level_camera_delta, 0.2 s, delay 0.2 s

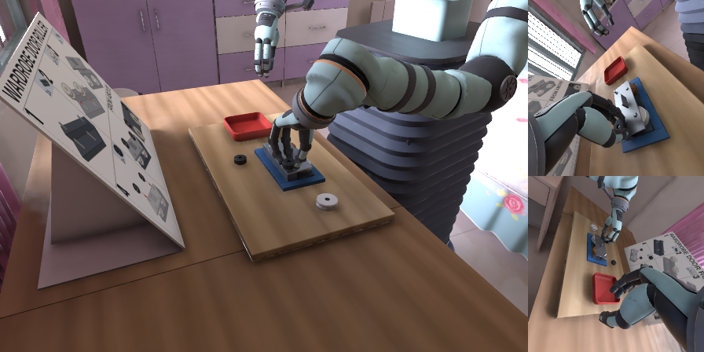R 6 262 824, 0 100 0, -32 0 -95, 33, tips 12 16 104, 20 62 105, 6 62 105. L 47 333 547, 0 100 0, 65 0 -76, 13, tips 13 -28 104, 21 -52 105, 4 -56 105. Base. Camera 392, 0 55 83, 100 0 0

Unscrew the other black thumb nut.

R500500500t500501500i500500500 L499500500500435500487t501485495i498508497m501512495 B500500500
